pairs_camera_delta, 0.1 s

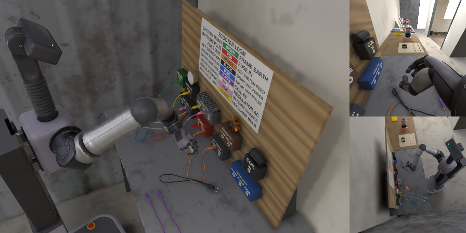R 95 137 1142, 73 55 42, -4 64 -77, 3, tips 15 28 90, 15 51 92, 5 37 63, -8 33 56. Base. Camera 1062, 0 -76 -65

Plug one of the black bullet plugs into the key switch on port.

position x=+21 y=+27 z=+4 rotation rx=-0.3 ry=-12.0 rz=-5.8 thumb thumb_x=+0 thumb_y=+0 thumb_z=+0 index index_x=+0 index_y=+0 index_z=+0 middle middle_x=+0 middle_y=+0 middle_z=+0 ring ring_x=+0 ring_y=+0 ring_z=+0 | base forward=+0 left=+0 turn_left=+0.0
